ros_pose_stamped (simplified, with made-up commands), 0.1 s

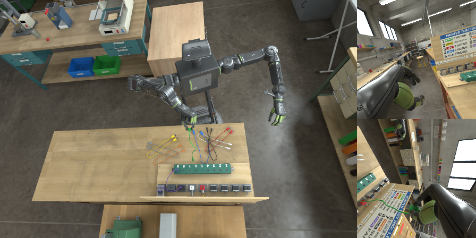R 522 -174 565, 70 -20 -69, 28 96 0, 4, tips 16 32 125, 16 58 126, 6 45 63, -10 43 56, -22 42 50. L 501 382 228, 43 -45 -78, -88 0 -48, 34, tips 15 -22 124, 24 -71 125, 6 -71 125, -10 -40 66, -21 -39 59. Base. Camera 929 -197 1492, -46 -2 -89, 24 96 -15
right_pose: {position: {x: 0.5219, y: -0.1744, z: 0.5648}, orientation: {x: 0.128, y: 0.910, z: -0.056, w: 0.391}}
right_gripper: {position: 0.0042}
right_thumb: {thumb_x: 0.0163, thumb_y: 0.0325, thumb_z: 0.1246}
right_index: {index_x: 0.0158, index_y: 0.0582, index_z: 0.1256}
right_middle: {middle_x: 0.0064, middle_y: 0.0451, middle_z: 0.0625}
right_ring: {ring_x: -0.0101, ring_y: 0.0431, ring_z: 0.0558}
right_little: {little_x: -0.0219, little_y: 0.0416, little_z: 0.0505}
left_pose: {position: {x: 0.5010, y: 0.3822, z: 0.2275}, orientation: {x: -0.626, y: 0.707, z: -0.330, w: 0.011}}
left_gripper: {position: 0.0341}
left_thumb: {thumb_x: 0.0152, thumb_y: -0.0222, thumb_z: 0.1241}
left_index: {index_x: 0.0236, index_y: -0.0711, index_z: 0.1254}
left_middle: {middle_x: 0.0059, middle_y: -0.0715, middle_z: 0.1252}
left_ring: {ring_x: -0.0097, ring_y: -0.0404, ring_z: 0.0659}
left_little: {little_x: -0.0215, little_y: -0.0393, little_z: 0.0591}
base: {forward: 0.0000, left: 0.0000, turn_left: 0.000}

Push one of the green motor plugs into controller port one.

right_pose: {position: {x: 0.5219, y: -0.1744, z: 0.5649}, orientation: {x: 0.128, y: 0.910, z: -0.056, w: 0.391}}
right_gripper: {position: 0.0000}
right_thumb: {thumb_x: 0.0173, thumb_y: 0.0455, thumb_z: 0.1207}
right_index: {index_x: 0.0177, index_y: 0.0462, index_z: 0.1218}
right_middle: {middle_x: 0.0063, middle_y: 0.0451, middle_z: 0.0633}
right_ring: {ring_x: -0.0104, ring_y: 0.0426, ring_z: 0.0565}
right_little: {little_x: -0.0216, little_y: 0.0416, little_z: 0.0504}
left_pose: {position: {x: 0.5010, y: 0.3822, z: 0.2275}, orientation: {x: -0.626, y: 0.707, z: -0.329, w: 0.012}}
left_thumb: {thumb_x: 0.0154, thumb_y: -0.0222, thumb_z: 0.1241}
left_index: {index_x: 0.0235, index_y: -0.0705, index_z: 0.1249}
left_ring: {ring_x: -0.0097, ring_y: -0.0405, ring_z: 0.0656}
left_little: {little_x: -0.0213, little_y: -0.0393, little_z: 0.0592}
base: {forward: -0.0001, left: 0.0000, turn_left: 0.000}
